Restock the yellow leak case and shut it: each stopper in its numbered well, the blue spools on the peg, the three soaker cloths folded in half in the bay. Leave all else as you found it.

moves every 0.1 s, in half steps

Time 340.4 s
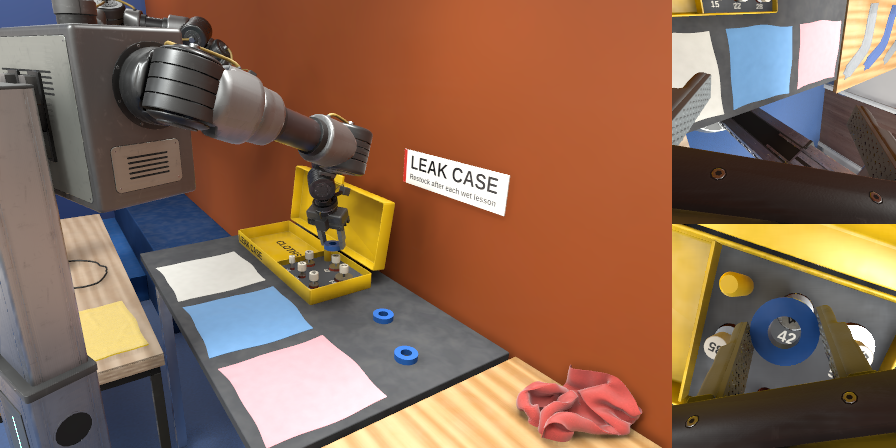C520 R497630571515594530588501453051e501544493 L433542584538576448520438424110e343478598

R478504570501502498500
R485508555
R491514539
R497516523
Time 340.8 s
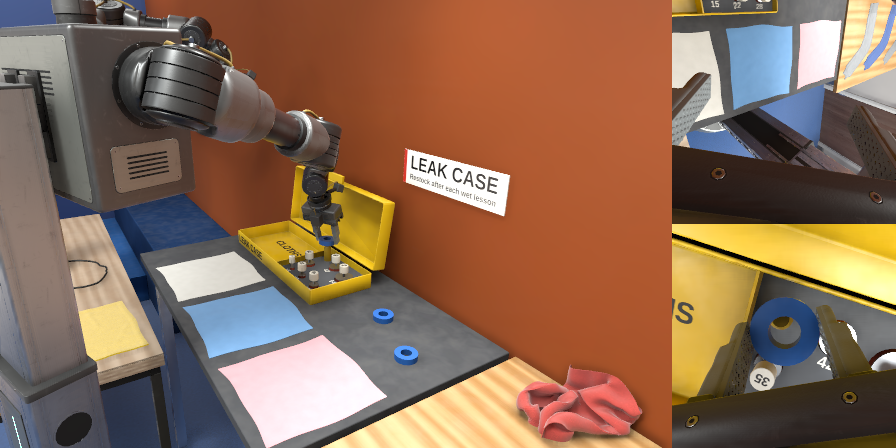C520 R494631582516594530588500452051e486543504 L433542584538576448520438424110e343478598

R498514512
hold
hold
R501500498
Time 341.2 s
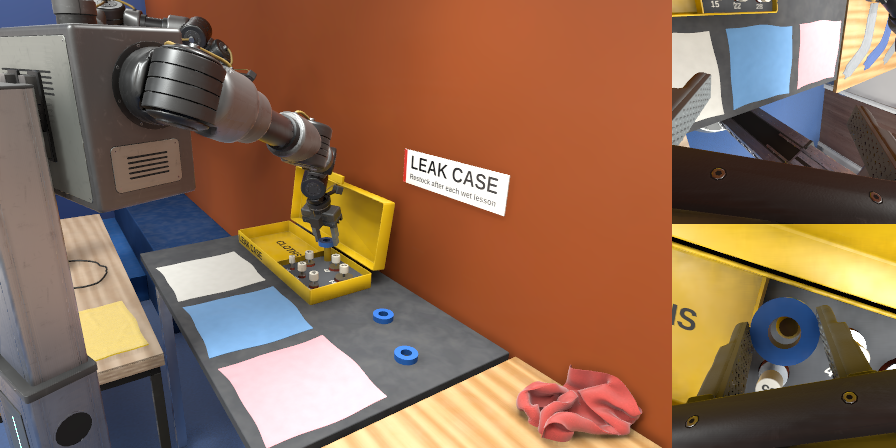C520 R494633584516594530588500452051e483544506 L433542584538576448520438424110e343478598

hold
hold
R501502498
R503504497
R503506497
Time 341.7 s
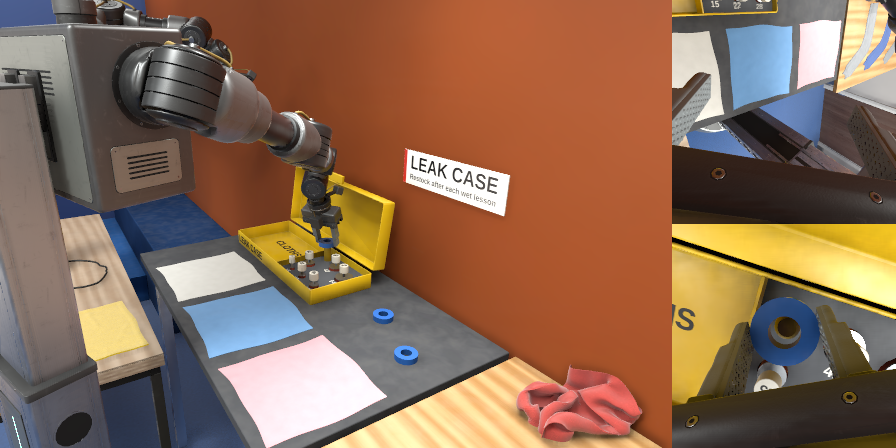C520 R494634584516594530588500452051e483544506 L433542584538576448520438424110e343478598

R501508498
R500512500
R499514502
R499516502
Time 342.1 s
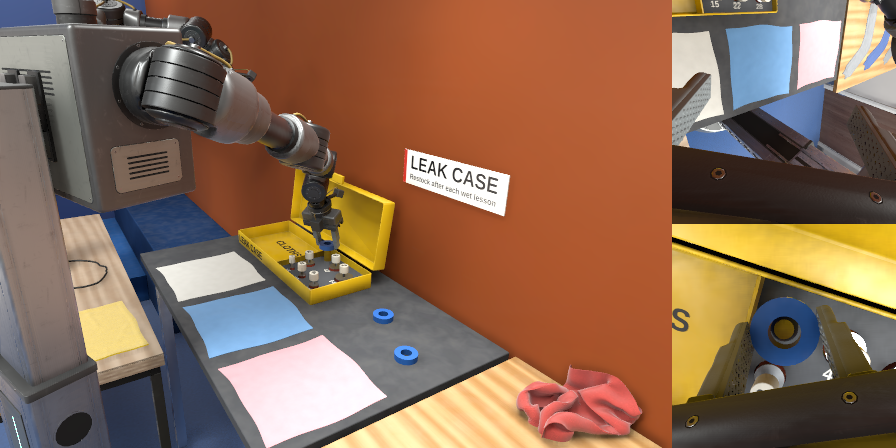C520 R494636583516594530588500452051e481546506 L433542584538576448520438424110e343478598

R500520500
R501520498
R500518500
R500512500
